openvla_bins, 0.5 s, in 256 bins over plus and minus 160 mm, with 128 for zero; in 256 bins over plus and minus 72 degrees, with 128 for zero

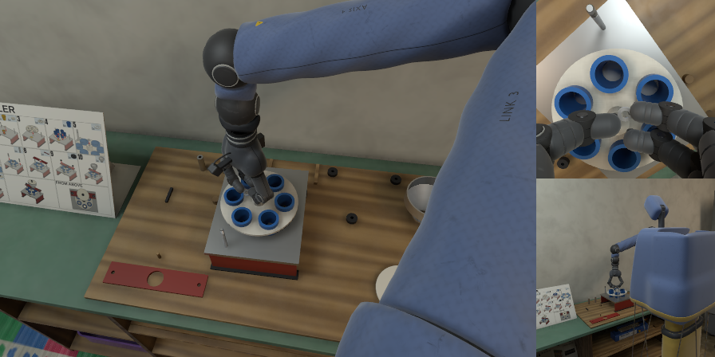R -44 28 886, 4 61 79, -63 -60 49, 5, tips 0 -16 159, 15 13 160, -15 9 159. Camera 907, -4 -61 -79

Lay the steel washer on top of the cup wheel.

146 123 130 128 128 128 0 128 128 128 128 128 128 128 128 128
